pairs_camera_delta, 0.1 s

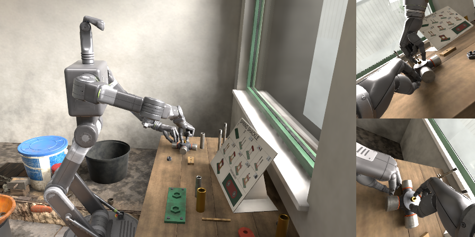R 37 129 1688, -3 95 31, 67 -21 71, 11, tips 15 28 124, 15 66 126, 7 43 69, -10 40 61, -22 40 56. L -19 147 1747, 44 90 -2, -84 42 35, 0, tips 14 -40 123, 23 -49 125, 6 -49 125, -10 -41 60, -21 -40 54. Base. Camera 739, 3 -94 -33

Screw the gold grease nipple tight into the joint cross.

R: position x=+2 y=-1 z=+0 rotation rx=+1.0 ry=-15.9 rz=-5.6 thumb thumb_x=+0 thumb_y=+0 thumb_z=+0 index index_x=+0 index_y=-1 index_z=+0 middle middle_x=-1 middle_y=+0 middle_z=+4 ring ring_x=+0 ring_y=+0 ring_z=+2 little little_x=+0 little_y=+0 little_z=+2 | L: position x=+0 y=+0 z=+0 rotation rx=+0.0 ry=+0.0 rz=+0.1 thumb thumb_x=+0 thumb_y=-3 thumb_z=-1 index index_x=+0 index_y=+2 index_z=-1 middle middle_x=+0 middle_y=+1 middle_z=+0 ring ring_x=+0 ring_y=+0 ring_z=+0 little little_x=+0 little_y=+0 little_z=+0 | base forward=+0 left=+0 turn_left=+0.0
